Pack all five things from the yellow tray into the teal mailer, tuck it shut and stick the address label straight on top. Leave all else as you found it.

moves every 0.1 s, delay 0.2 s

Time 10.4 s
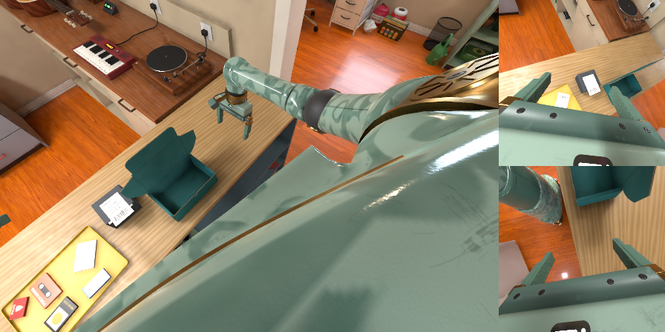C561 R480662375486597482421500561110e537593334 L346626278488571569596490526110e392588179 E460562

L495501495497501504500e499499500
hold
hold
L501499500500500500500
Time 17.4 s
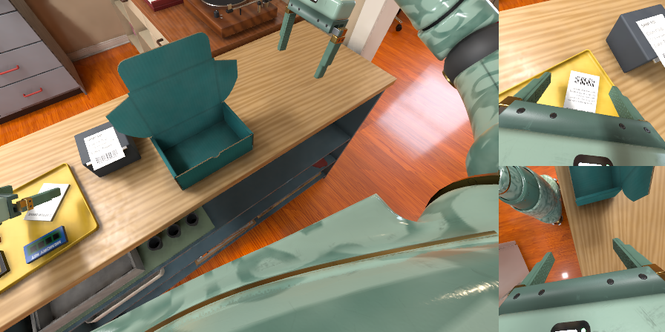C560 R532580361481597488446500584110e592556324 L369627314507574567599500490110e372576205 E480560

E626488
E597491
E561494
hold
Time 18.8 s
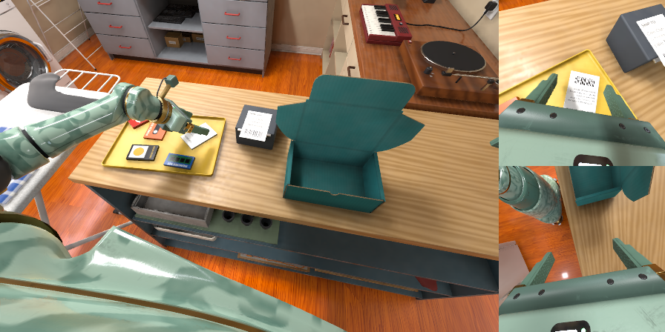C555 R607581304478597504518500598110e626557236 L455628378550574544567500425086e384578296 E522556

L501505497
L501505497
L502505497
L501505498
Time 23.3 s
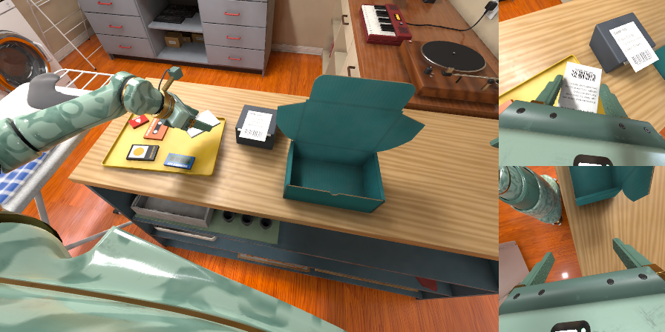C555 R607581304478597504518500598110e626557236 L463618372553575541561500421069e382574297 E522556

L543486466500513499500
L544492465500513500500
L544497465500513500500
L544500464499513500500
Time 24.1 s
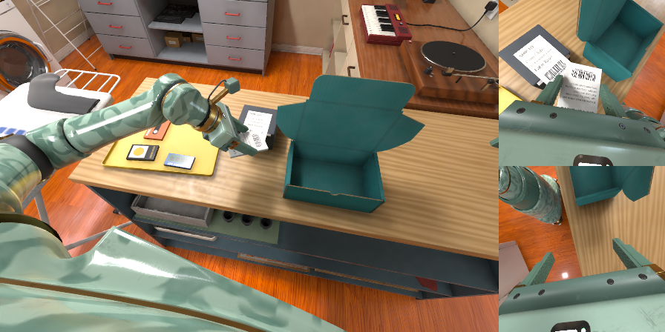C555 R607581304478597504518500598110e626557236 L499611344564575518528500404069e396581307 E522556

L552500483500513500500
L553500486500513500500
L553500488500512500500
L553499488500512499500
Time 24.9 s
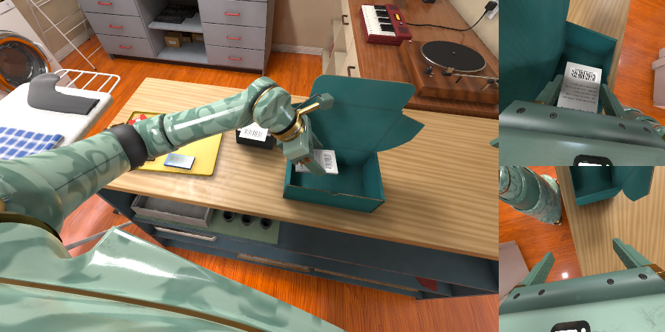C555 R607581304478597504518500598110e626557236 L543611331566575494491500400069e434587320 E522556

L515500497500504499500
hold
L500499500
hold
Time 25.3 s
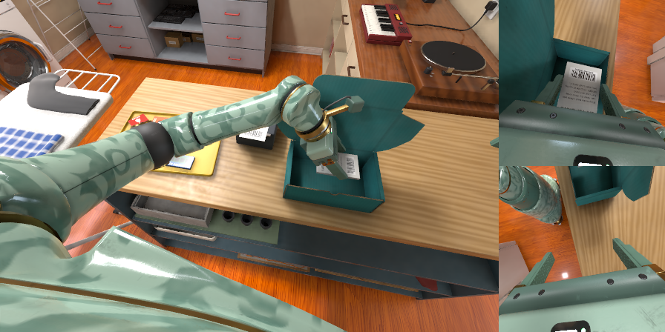C555 R607581304478597504518500598110e626557236 L553611329565575488482500402069e447586320 E522556

hold
hold
L503507501
L506516503
L510526503
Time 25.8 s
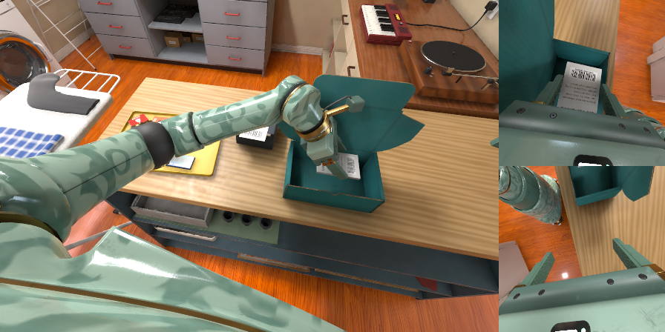C555 R607581304478597504518500598110e626557236 L553611329566575488482500402069e447586320 E522556

L512531504
L510530503
L505525502
L502523500
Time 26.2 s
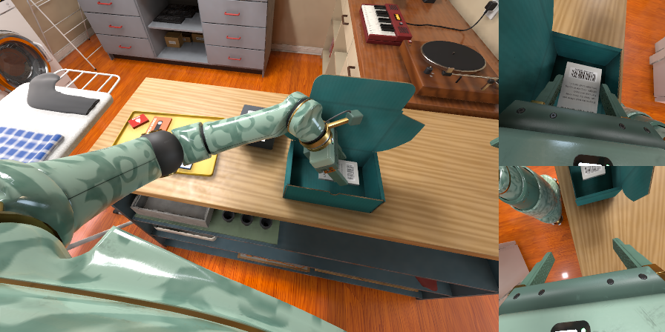C555 R607581304478597504518500598110e626557236 L558623331565575488482500402069e451589317 E522556

L500522500
L499520499
L499516499
L499509500
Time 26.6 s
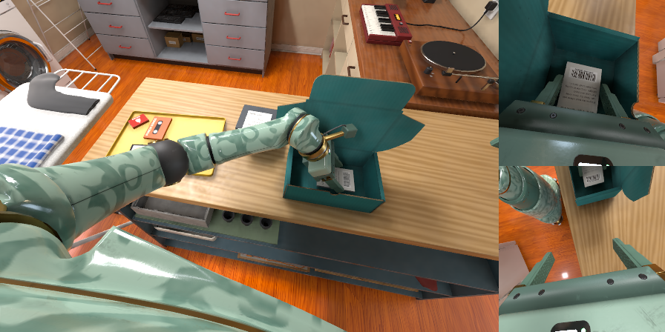C555 R607581304478597504518500598110e626557236 L559633331566575488482500402069e454592314 E522556

L500503500500500500512
hold
hold
hold
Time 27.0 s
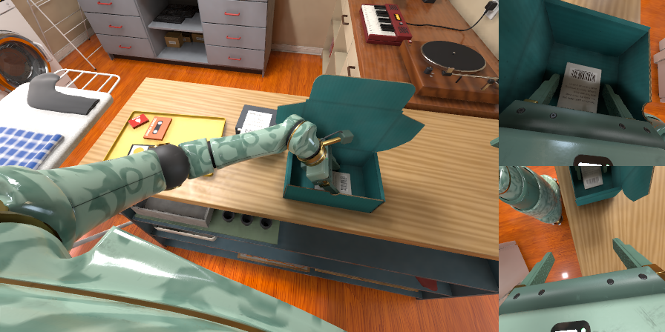C555 R607581304478597504518500598110e626557236 L559636331566574488482500402081e454593313 E522556

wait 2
L499489500
L499477499
L498464498
L495455496500499500497e493488511
L484454496500497500497
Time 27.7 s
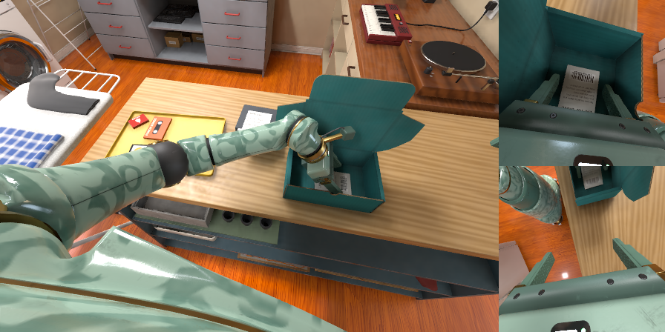C555 R607581304478597504518500598110e626557236 L558632331566575488482500402081e453592314 E522556

L472460496500493500500
L459475502499488501500
L450488508499485501500
L446496510499483501500
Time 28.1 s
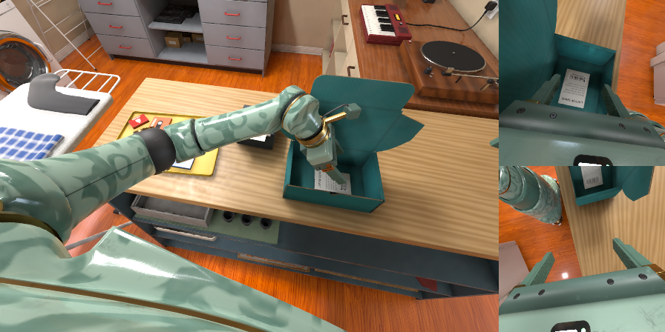C555 R607581304478597504517500598110e626557236 L552614330566575492487501401078e446588319 E522556

L445498511499482501500
L444500511499483501500e450501487
L444500512499483501500e451499484
L444501514499482501500
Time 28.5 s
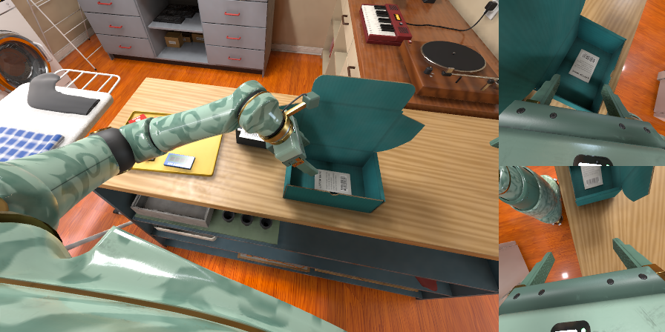C555 R607581304478597504518500598110e626557236 L528611334565576509514499401078e420588316 E522556

L445502516499482502500
L446504519499482502500
L447506523499482501500
L448508525499482501500
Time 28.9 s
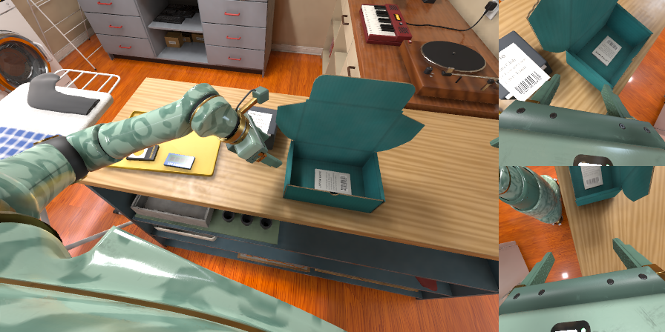C555 R607581304478597504518500598110e626557236 L507611339561576522536498407078e405586310 E522556

L448509526500482502500
L449509526500482502500
L449508527500482501500
L449508526500482501500
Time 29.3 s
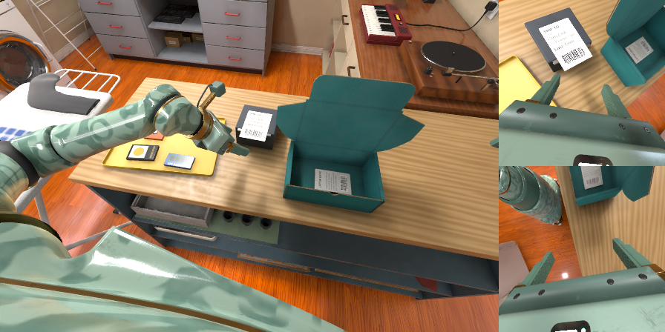C555 R607581304478597504518500598110e626557236 L486614348552578536559498419078e390580302 E522556

L449508525499482502500
L448508526499482502500
L448508526500482501500
L448508525500482501500
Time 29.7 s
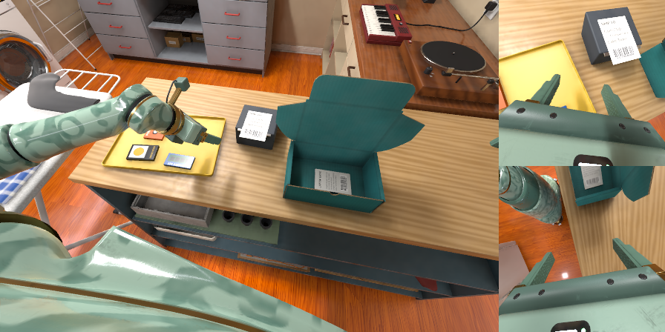C555 R607581304478597504518500598110e626557236 L464618359540579547578498437078e380572295 E522556

L448508525500482501500
L451509524500482502500
L454511522500483502500
L458515520499484501500
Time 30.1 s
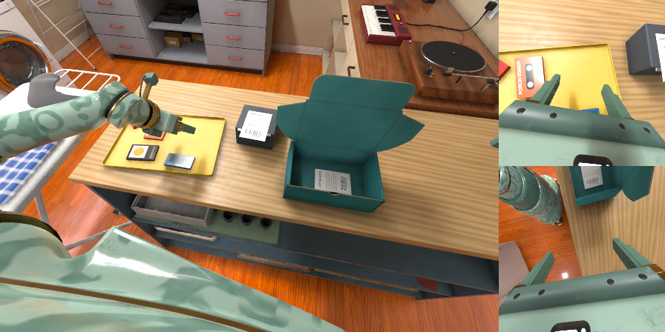C555 R607581304478597504518500598110e626557236 L442621370526580555591499459078e375566292 E522556

L464517517500486501500
L473516512500489501500
L481512508500492501500
L490506505
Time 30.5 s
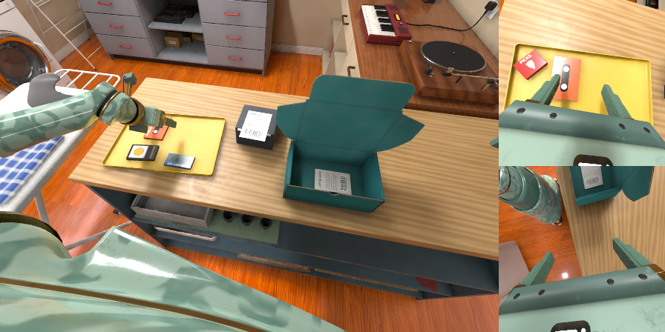C555 R607581304478597504518500598110e626557236 L424627378511581558598500481078e375566290 E522556

hold
hold
L500500499
L500501499500500500497
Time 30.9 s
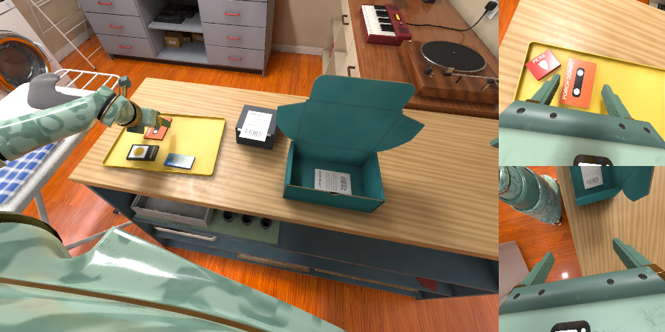C555 R607581304478597504518500598110e626557236 L419631381507581559599500488078e376569290 E522556

L500506502
L499512504500501500500
L499515503
L499513501
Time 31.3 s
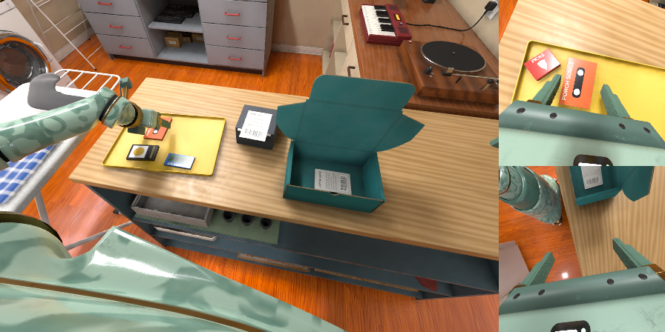C555 R607581304478597504518500598110e626557236 L419633382507581559599500488075e377571290 E522556

L500507500
hold
hold
L500499499500500500484
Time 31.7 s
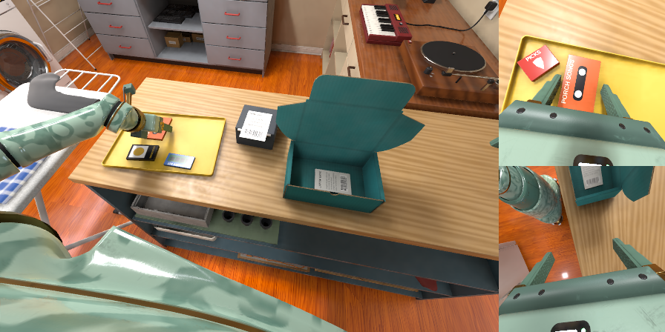C555 R607581304478597504518500598110e626557236 L419637382507581559599500487075e378573290 E522556

hold
hold
hold
hold
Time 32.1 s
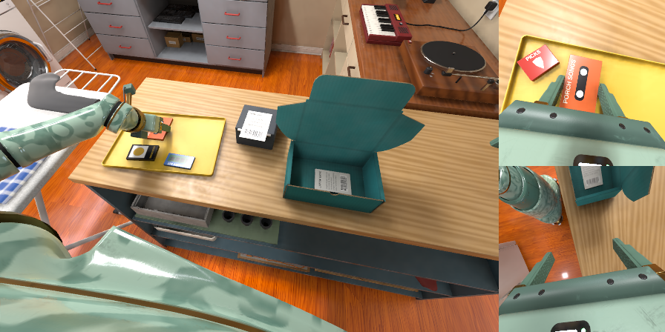C555 R607581304478597504518500598110e626557236 L419637382507581559599500487063e378573290 E522556

L500500500500500500496
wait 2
L500498500
L500492500
L500484500
L500476499
L500471499
L500475500
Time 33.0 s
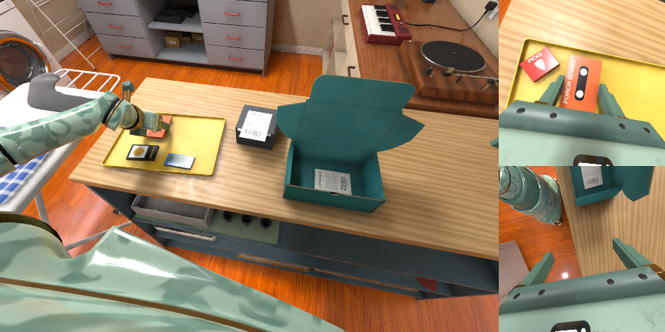C555 R607581304478597504518500598110e626557236 L419634382507581559599500487063e377571290 E522556

L500482500
L500490500
hold
hold
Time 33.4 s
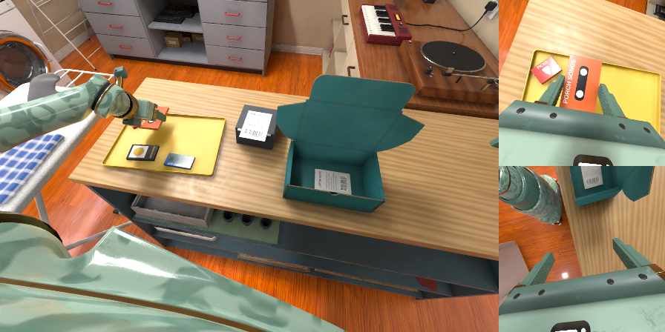C555 R607581304478597504518500598110e626557236 L419623382507581559599500487063e374564291 E522556

hold
L509498494500503500500
L520496487500507500500
L533494480500512500500
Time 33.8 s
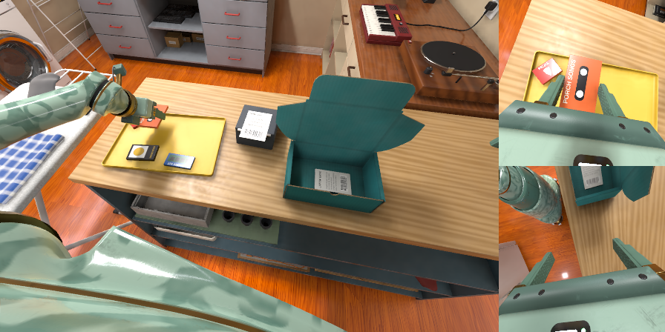C555 R607581304478597504518500598110e626557236 L419623382507581558599500487063e374564291 E522556

L542493475500516500500
L547492471500518500500
L550491469500519500500
L550491469499520500500
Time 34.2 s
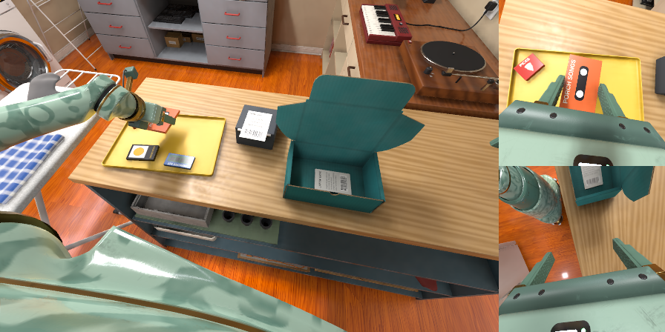C555 R607581304478597504518500598110e626557236 L431621375516581557596501472063e374563291 E522556

L550491469499520499500
L550491469499519499500
L550491469500519499500
L550491469500519500500
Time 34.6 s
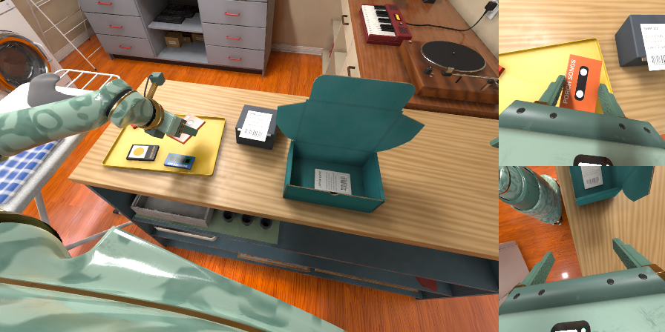C555 R607581304478597504518500598110e626557236 L452617362531581550585501447063e376566293 E522556

L550492468500519500500
L550491468500519500500
L549492469499519499500
L550493472499519499500
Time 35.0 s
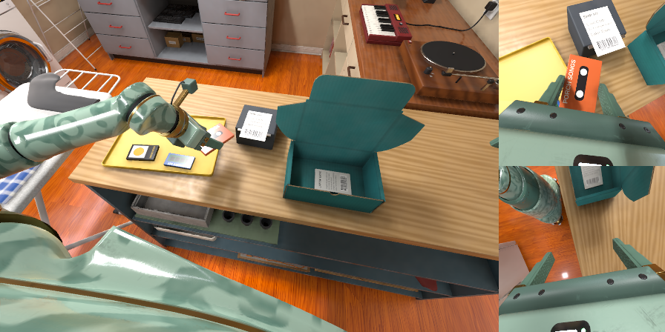C555 R607581304478597504518500598110e626557236 L473614349543581540567501426063e383574298 E522556

L552494476499519500500
L554496482500519500500
L556498487500519500500
L556499489500518500500
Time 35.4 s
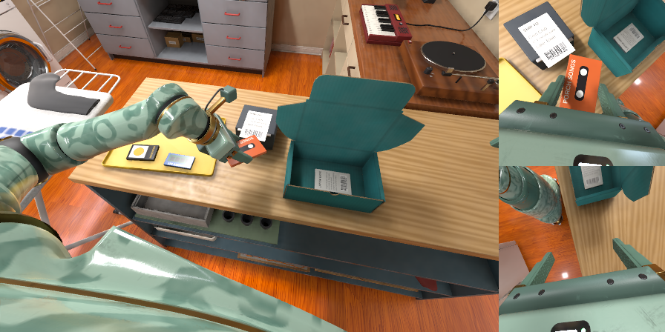C555 R607581304478597504518500598110e626557236 L495611338552581526544501410063e397582307 E522556

L556499491499518499500
L556500492499518499500
L556500492500518500500
L555501492500518500500
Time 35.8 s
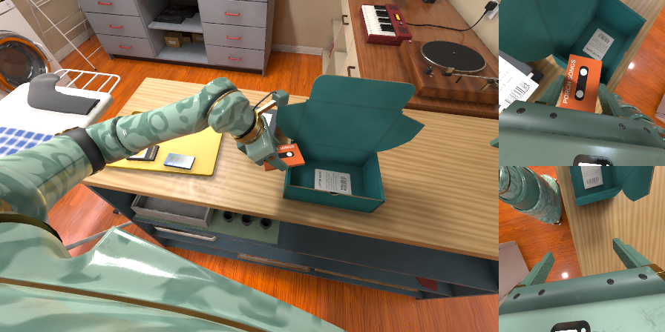C555 R607581304478597504518500598110e626557236 L518611333557581511518500402063e418586316 E522556

L554504493500517499500
L547513497500514499500
L539522500500510499500
L527531503e527511489
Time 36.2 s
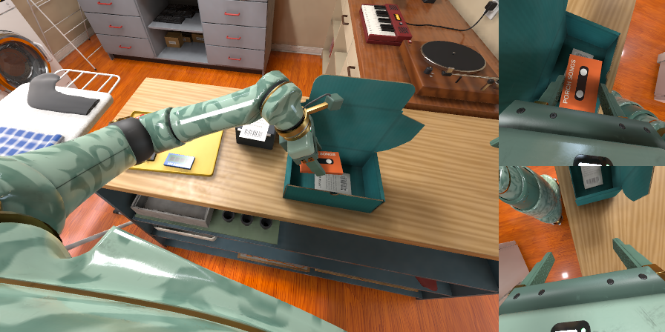C555 R607581304478597504518500598110e626557236 L544612330557582493489500401063e445584322 E522556

L516535505e517514486
L507533504e508514488
L502528503e504511490
L499525502e501510492
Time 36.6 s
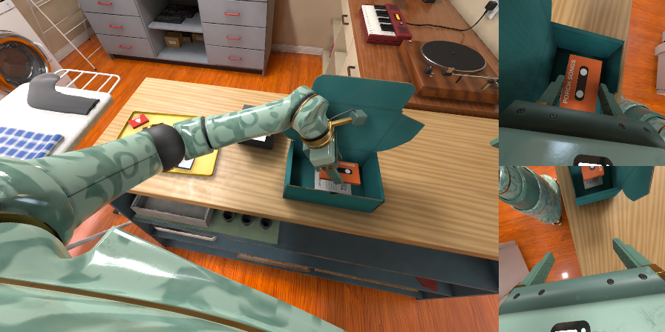C555 R607581304478597504518500598110e626557236 L555623331557581489482500402063e453587318 E522556

L499519501500500500500e501508493
L498512500e500505496
L499504500500500500512
hold
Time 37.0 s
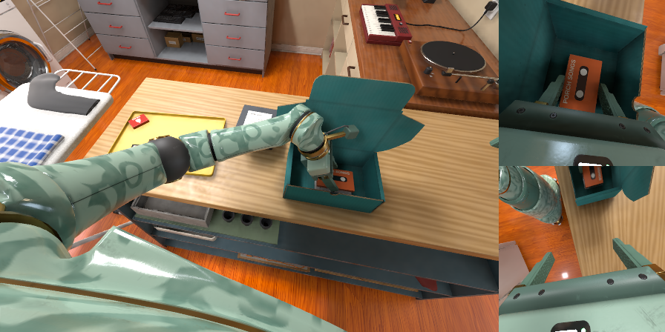C555 R607581304478597504518500598110e626557236 L555634331557581490482500402063e455591315 E522556

hold
hold
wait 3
L500490500
L500478500
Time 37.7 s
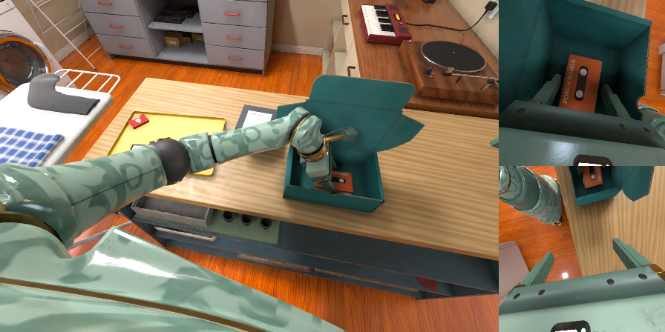C555 R607581304478597504518500598110e626557236 L555635332557581490482500402075e455591315 E522556

L499464497
L495456494
L484457495500499500500
L471465498
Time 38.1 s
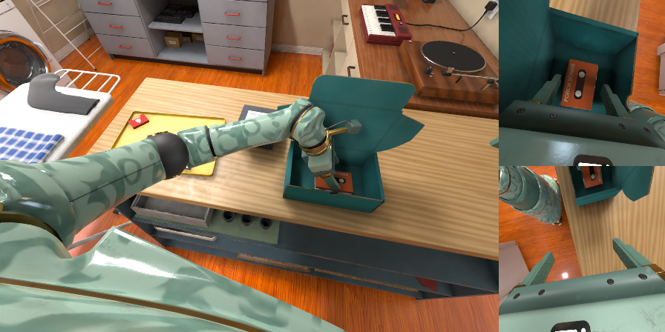C555 R607581304478597504518500598110e626557236 L555627331557581490482500402075e454588317 E522556

L458478503500499499500
L450490507500499499500e452502500
L446497509499499499500
L446499510499499499500
